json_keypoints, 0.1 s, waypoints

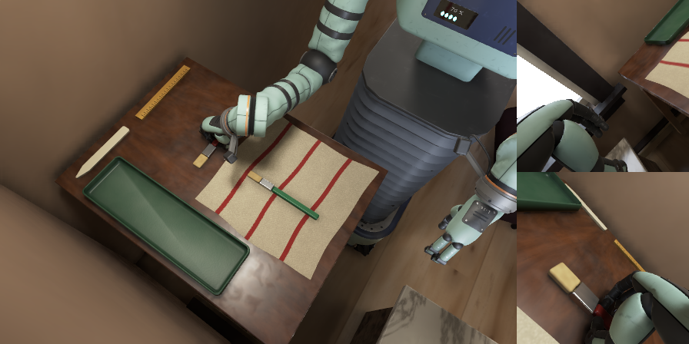R 452 -351 -2, 1 0 -100, 3 -100 0, 4, tips 15 26 90, 15 49 91, 5 37 57. L 430 144 131, 0 0 -100, -100 -1 0, 42, tips 13 -12 104, 18 -66 105, 4 -67 105. Base. Camera 742 -34 703, -37 -24 -90, -58 82 2
{"right": {"points": [451.2, -350.4, 117.5, 451.5, -338.7, -2.5, 452.1, -362.7, -2.5], "thumb": [14.7, 26.0, 90.1], "index": [15.4, 48.6, 91.5], "middle": [5.5, 36.6, 57.4]}, "left": {"points": [429.8, 143.9, 251.0, 398.9, 143.4, 130.9, 461.2, 144.1, 131.0], "thumb": [12.9, -11.7, 104.5], "index": [17.7, -66.4, 105.3], "middle": [3.5, -66.7, 105.1]}, "base": [0.0, 0.0, 0.000]}

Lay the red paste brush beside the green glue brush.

{"right": {"points": [452.5, -350.3, 117.2, 451.7, -340.7, -2.9, 452.1, -360.7, -2.8], "thumb": [15.4, 31.9, 87.9], "index": [16.3, 42.8, 89.1], "middle": [5.5, 36.6, 53.5]}, "left": {"points": [430.0, 144.0, 251.1, 398.8, 144.0, 131.1, 461.0, 144.0, 131.0], "thumb": [13.0, -12.5, 104.6], "index": [17.7, -67.0, 105.6], "middle": [3.5, -66.6, 105.1]}, "base": [-0.2, 0.9, 0.000]}
